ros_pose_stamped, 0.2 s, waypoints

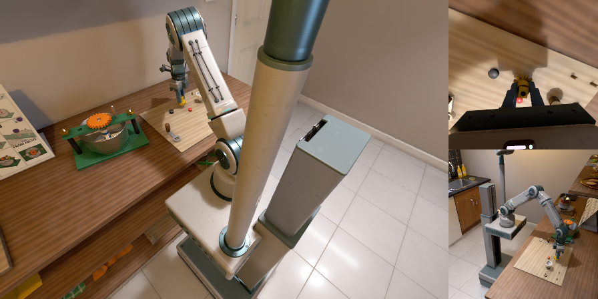R 610 -198 60, 0 0 -100, 41 -91 0, 25. Base. Camera -166 336 678, 43 -52 -74, -72 -69 6
pose: {position: {x: 0.6102, y: -0.1985, z: 0.0595}, orientation: {x: 0.977, y: 0.212, z: 0.000, w: 0.001}}
gripper: {position: 0.0247}
base: {forward: 0.0000, left: 0.0000, turn_left: 0.000}

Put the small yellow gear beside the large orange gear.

pose: {position: {x: 0.6101, y: -0.1671, z: 0.0872}, orientation: {x: 0.981, y: 0.195, z: 0.000, w: 0.001}}
gripper: {position: 0.0000}
